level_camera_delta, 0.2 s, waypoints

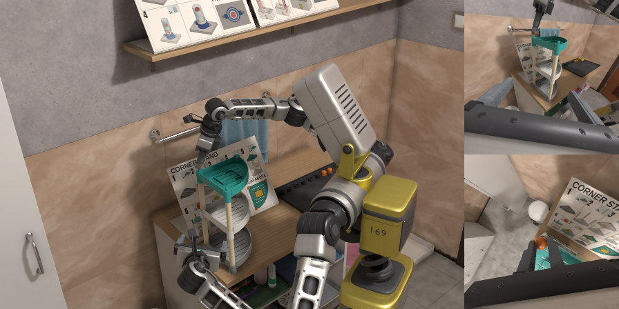R -154 803 1456, -34 94 7, 18 0 98, 23. L -132 878 1123, 5 24 97, 98 17 -10, 110. Base. Camera 1171, -3 47 88, 100 6 0

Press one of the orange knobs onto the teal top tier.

R500512500500500500477 B500500500
